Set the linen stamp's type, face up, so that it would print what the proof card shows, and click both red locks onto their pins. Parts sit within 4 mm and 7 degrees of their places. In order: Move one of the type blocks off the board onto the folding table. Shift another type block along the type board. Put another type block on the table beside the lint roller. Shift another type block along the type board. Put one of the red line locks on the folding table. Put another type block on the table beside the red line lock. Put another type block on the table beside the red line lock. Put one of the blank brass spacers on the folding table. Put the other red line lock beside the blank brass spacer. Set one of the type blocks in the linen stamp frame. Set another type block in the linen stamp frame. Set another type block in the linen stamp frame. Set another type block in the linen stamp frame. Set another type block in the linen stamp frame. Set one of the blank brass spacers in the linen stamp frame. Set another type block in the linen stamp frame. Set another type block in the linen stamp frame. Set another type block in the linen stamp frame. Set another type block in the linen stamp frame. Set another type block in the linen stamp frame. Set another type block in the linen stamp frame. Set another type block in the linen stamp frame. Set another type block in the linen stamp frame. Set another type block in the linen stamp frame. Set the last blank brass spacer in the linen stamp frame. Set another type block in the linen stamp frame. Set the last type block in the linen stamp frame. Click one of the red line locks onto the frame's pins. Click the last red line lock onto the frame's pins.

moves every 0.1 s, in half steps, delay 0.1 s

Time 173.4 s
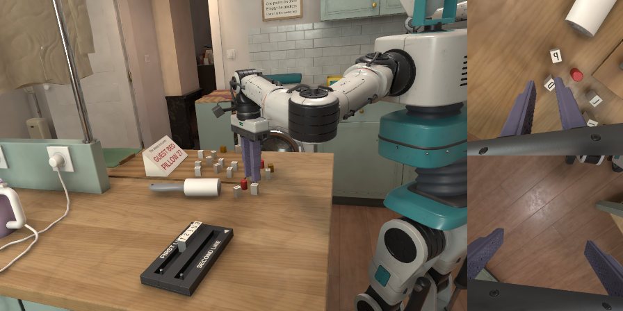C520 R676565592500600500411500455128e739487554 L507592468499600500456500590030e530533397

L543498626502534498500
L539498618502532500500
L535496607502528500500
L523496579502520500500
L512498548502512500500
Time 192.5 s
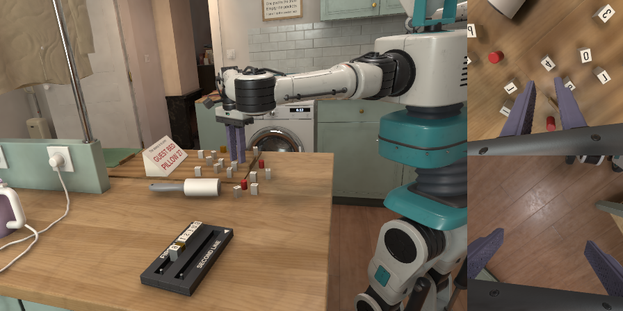C520 R676565592500600500411500455128e739487554 L493592507501600500437501577030e508526434

L433498616500514502500e481488623
L428496613500514502500e491484631
L429496607502512502500
L434496594503510503500
L453498565503508503500
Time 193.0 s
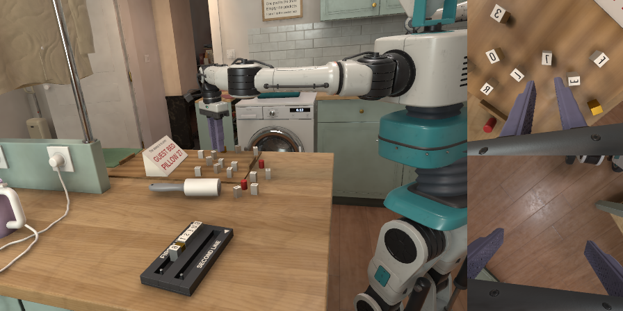C520 R676566593500600500411500455128e739487554 L477592535502600499445501584030e505524463

L469498537
L483500516500502502500
hold
hold
hold
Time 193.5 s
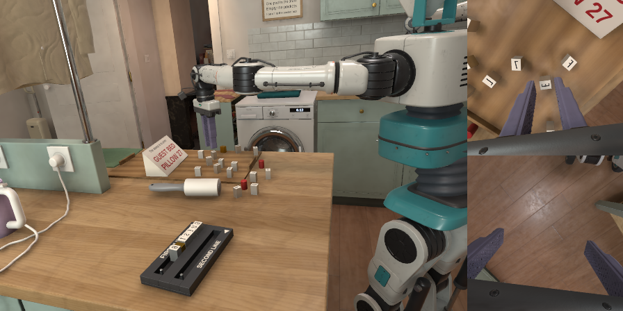C520 R676565592500600500411500455128e739487554 L472592542501600500448501586030e509524478

hold
L498514500
L498528500
L500534498
L500532498
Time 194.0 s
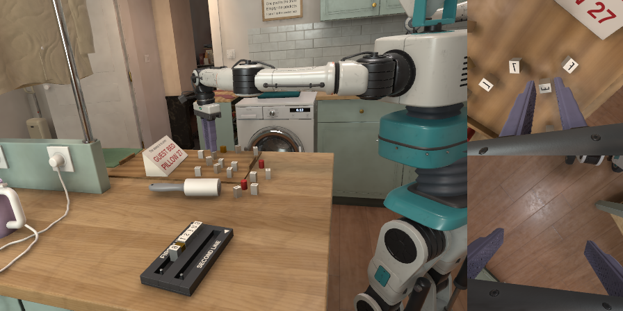C520 R676565592500600500411500455128e739487554 L472595542500600500448500586030e509525477

L500522500
L500512500
L500506500
hold
hold
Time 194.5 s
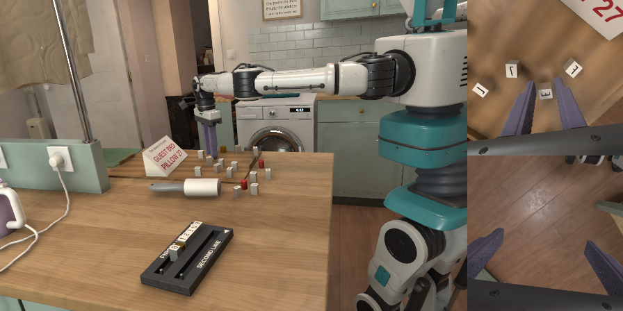C520 R676565592500600500411500455128e739487554 L472600542500600500448500586030e508528477

L500498500500500500470
hold
hold
hold
hold
hold
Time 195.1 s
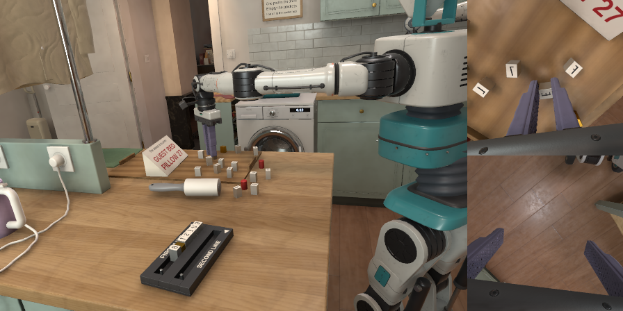C520 R676565592500600500411500455128e739487554 L472600542500600500448500585019e508528477

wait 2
L500482500
L499460496
L500446482500498500500
L498444460500496500500e490474453
L495464429500492500500e486480423
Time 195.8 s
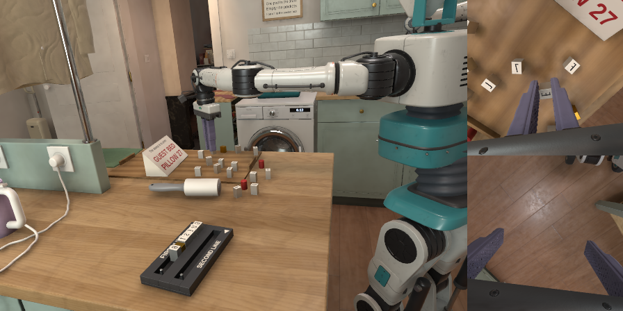C520 R676566593500600500411500455128e739487554 L472593541500600500448500585019e508525475

L492486404500488500500
L490486386500486498500
L490474377500486498500
L492476377500486498500
L492488375498486498500
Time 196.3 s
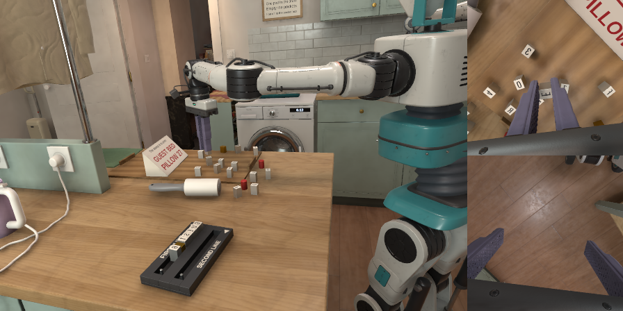C520 R676565592500600500411500455128e739487554 L469585514499600501439499579019e505523448

L490496375498486498500
L490500377500486500500
L490500375500486500500
L490500375500486498500
L490500377498486498500e540520430
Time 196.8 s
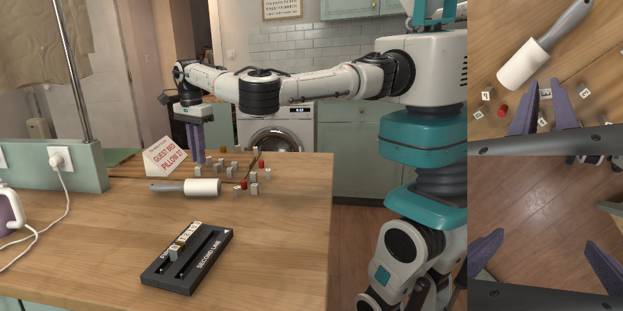C520 R676565592500600500411500455128e740487554 L466583480499600501429499570019e512526421

L490500377498484500500e542522438
L490498377500484500500e543518442
L490500375500486500500e542512448
L490506375498486500500e538514457
L490512375498486500500
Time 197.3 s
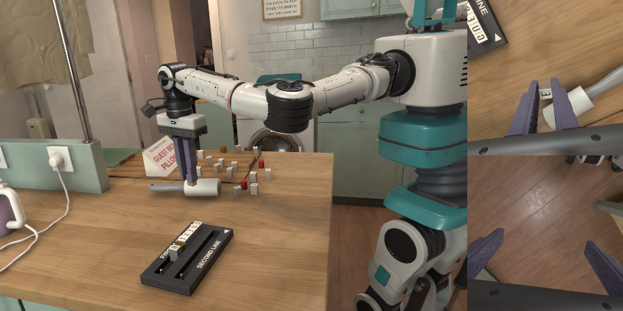C520 R676565592500600500411500455128e739487554 L463584442500600501419499558019e526532401

L490518375498486500500
L490524375498486500500
L490516377498486500500
L489504380498486500500e514500489
L490500388498486500500e505502497
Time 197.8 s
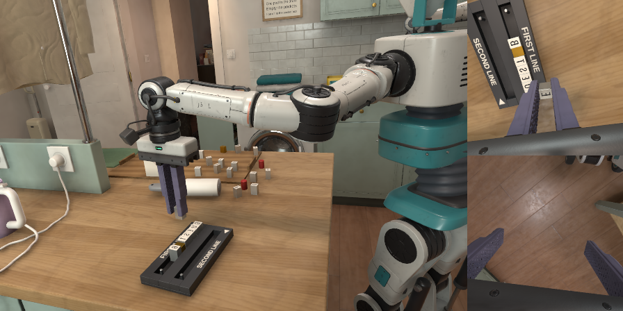C520 R676565592500600500411500455128e740487554 L461588411500600500412500548019e533533395

L492502404498488500500
L494510434498492500500
L496518462
L497512484498498502500
L497504497
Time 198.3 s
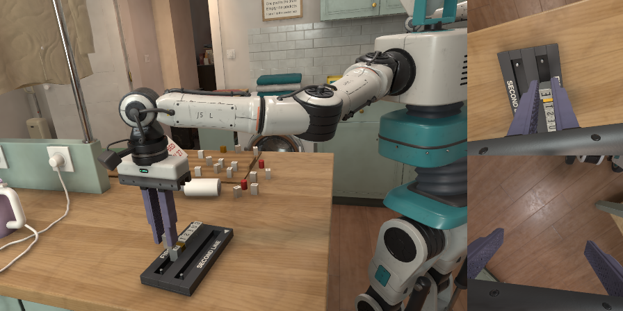C520 R676566592500600500411500455128e739487554 L459590389501600500408500540019e533532394

L500500500500500500500
hold
hold
L498512502
L500524502
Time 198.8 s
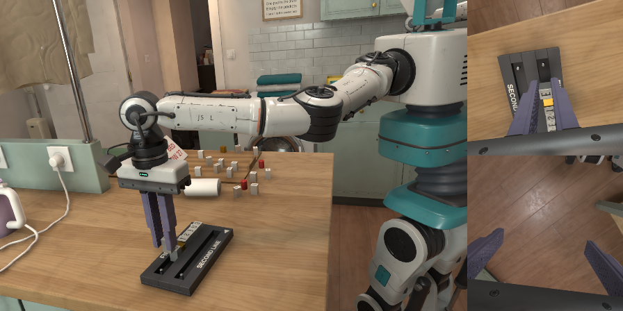C520 R676565592500600500411500455128e739487554 L459591388500600500408500539019e533533394

L500528502
L500524502
L500520502
L500518502
L500514502
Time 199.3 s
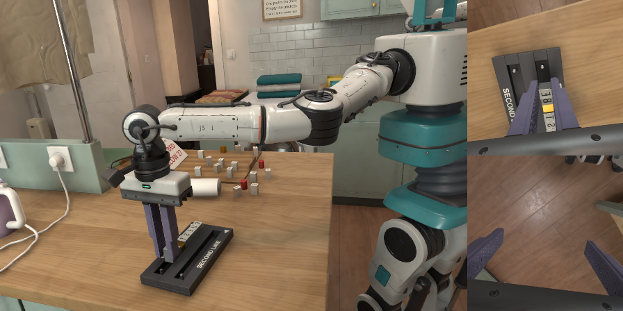C520 R676565592500600500411500455128e739487554 L459597389500600500408500539019e534535394

L500510502
hold
hold
L500500502500500500511
hold
hold
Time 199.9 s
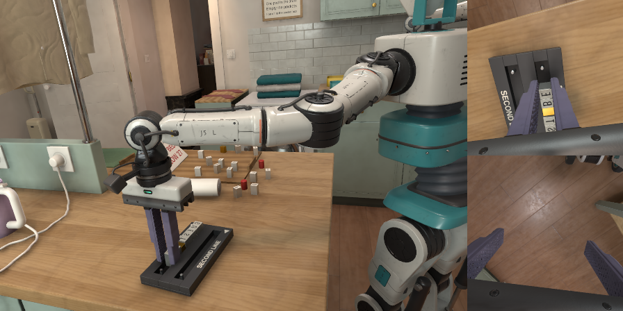C520 R676565592500600500411500455128e739487554 L459600389500600500408500539019e534535394

hold
hold
hold
L500480500
L502462502
L510462516
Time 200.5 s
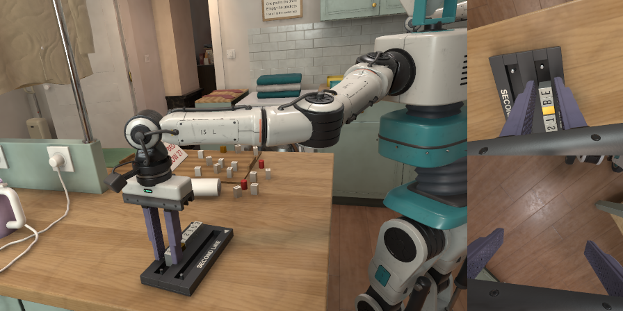C520 R676565592500600500411500455128e739487554 L459598389500600500408500539030e534535394

L521474532
L537488560
L551498585
L562500601
L566500609e531502481
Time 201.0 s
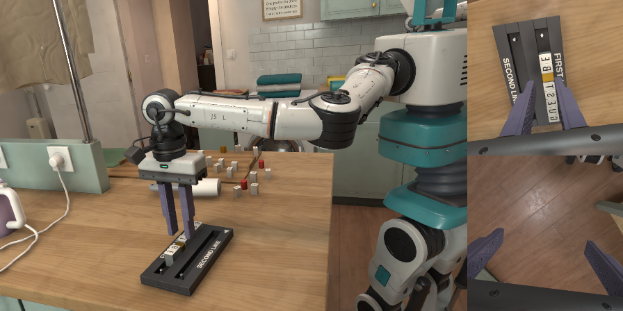C520 R676565592500600500411500455128e739487554 L467592402499600499408500539030e540535389

L569502612e518496488
L569502614
L569500614
L567500613e487504507
L567500613e476504513
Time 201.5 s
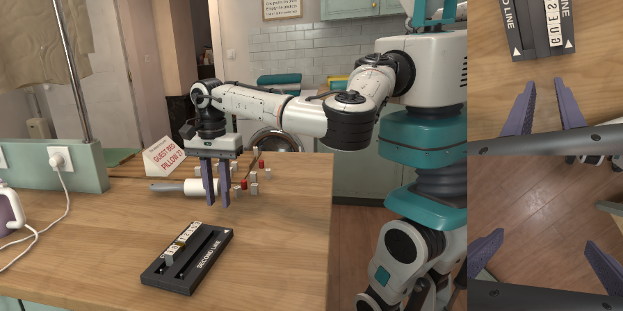C520 R676565592500600500411500455128e739487554 L485592432499600499408499539030e545535387

L567500613e464500522
L563500605e455494530
L556498592e456494532
L539496567e465498526
L523498542e476498520
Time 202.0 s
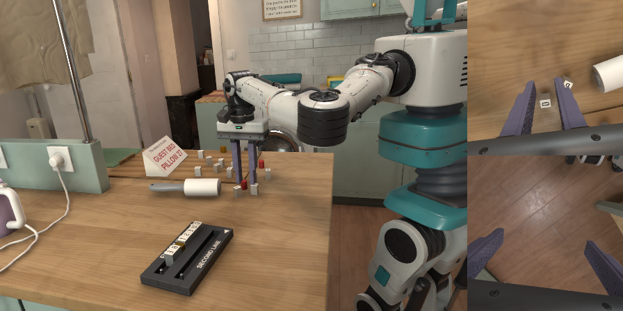C520 R676565592500600500411500455128e739487554 L503592460499600499408500539030e535534393

L510500520e489496506
Le498498500
hold
L500500500
L500502500
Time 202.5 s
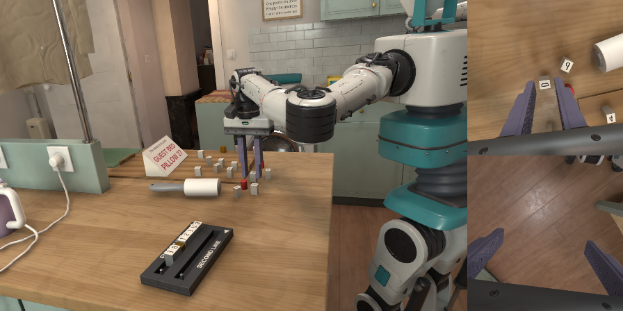C520 R676565592500600500411500455128e739487554 L506591466500600500408500539030e532534396

L502514502
L502530502
L502542502
L500546500
L500532500
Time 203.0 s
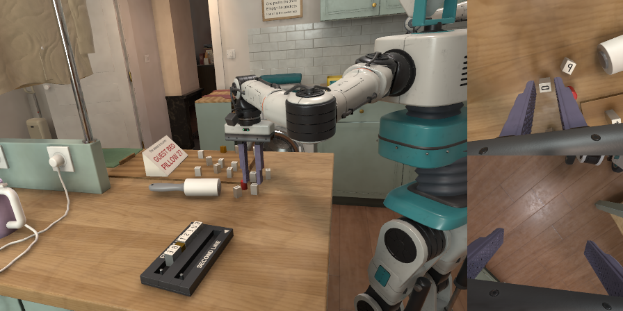C520 R676565592500600500411500455128e739487554 L506597466500600500408500539030e532533396

L500514500
L500504500
L500502500
hold
L500500500500502500470
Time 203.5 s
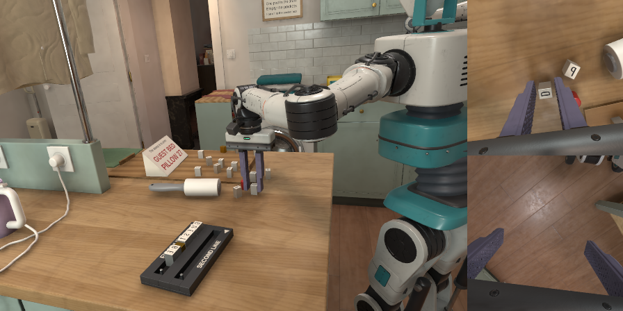C520 R676565592500600500411500455128e739487554 L506602466500600500408500539030e532533395

hold
hold
hold
hold
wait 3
L500482500
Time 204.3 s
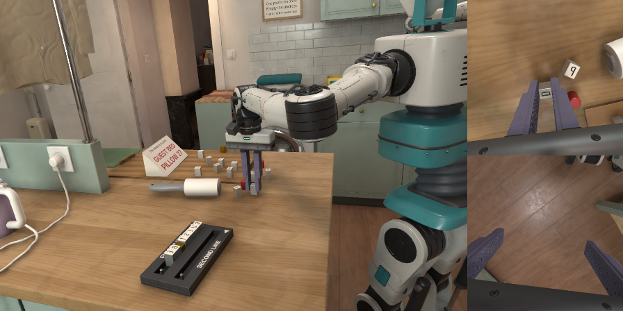C520 R676565592500600500411500455128e739487554 L506602466500600500408500540019e532533395

L500460498e502510500
L494440489
L485432477
L472454453
L458484429e537488470
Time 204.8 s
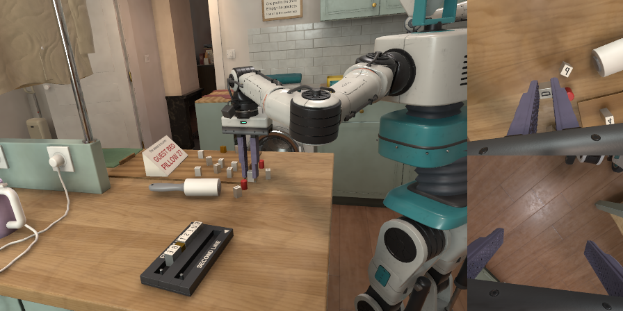C520 R676566592500600500411500455128e739487554 L504589462500600500408500540019e533534395

L446500409e544486466
L440500400e543498470
L437500397e533506481
L437500395
L437500395
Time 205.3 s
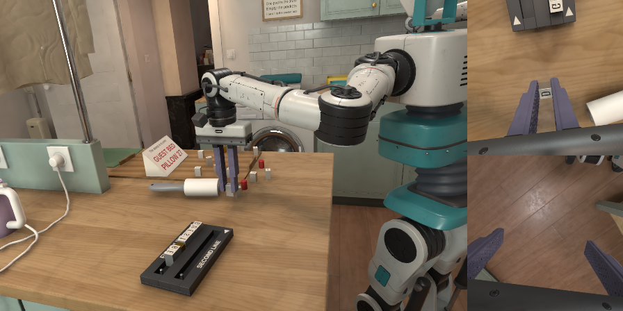C520 R676565592500600500411500455128e739487554 L489588436501600501408500540019e543533387

L437500395498498502500
L435500395e493498504
L435500395
L435500395
L435500395
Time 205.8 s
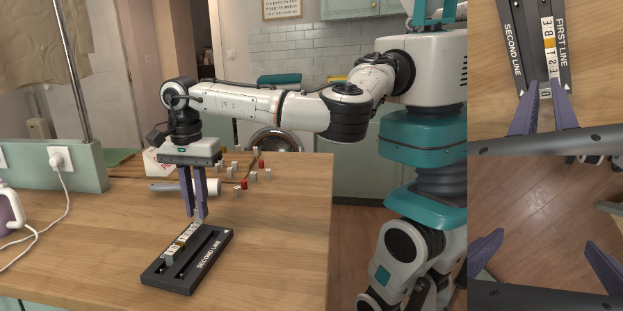C520 R676565592500600500411500455128e740487554 L471588407501600501408500539019e543532387

L441500406
L448502419
L461512443
L476520464
L488514484
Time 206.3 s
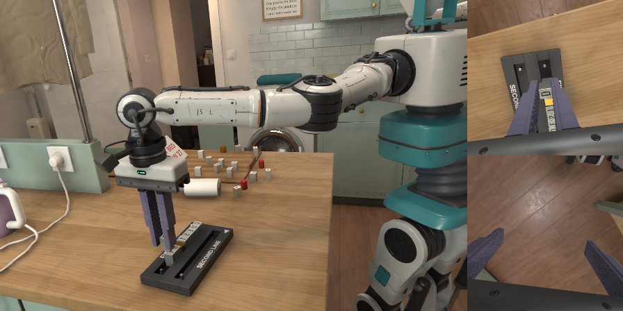C520 R676565592500600500411500455128e740487554 L458590385500600501408500539019e532529395

L495504497
hold
hold
hold
L500512500
L500526502
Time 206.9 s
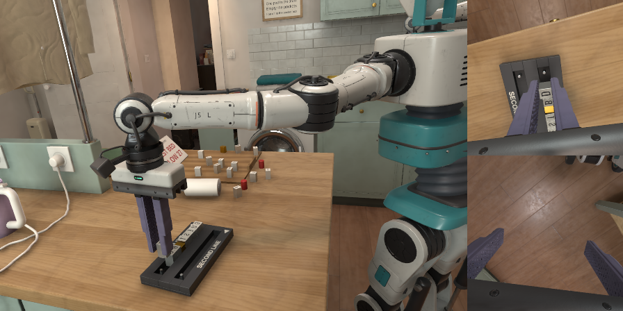C520 R676565592500600500411500455128e739487554 L457591385500600500408500539019e532529395

L498528502
L500524502
L500520502
L500518502
L500514502
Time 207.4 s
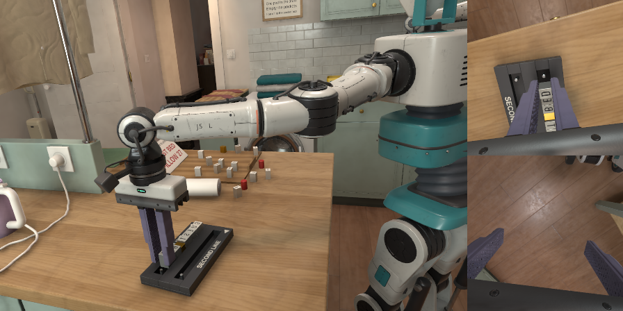C520 R676565592500600500411500455128e739487554 L458598385500600500408500539019e532531395

L500510502
hold
hold
L500502502500500500511
hold
hold
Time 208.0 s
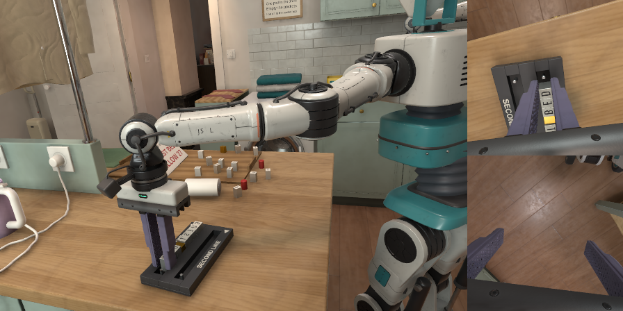C520 R676565592500600500411500455128e739487554 L458600385499600500408500539019e532532395

hold
L500500500
hold
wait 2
L500480500
L500462502
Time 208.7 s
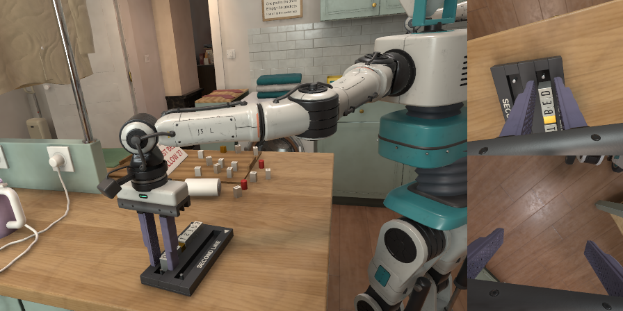C520 R676565592500600500411500455128e739487554 L458600386500600500408500539030e533532395

L507462515500494500500
L517474531500488498500
L529486557500478498500
L540496583500468500500e532518477
L549500604502462500500e532518479
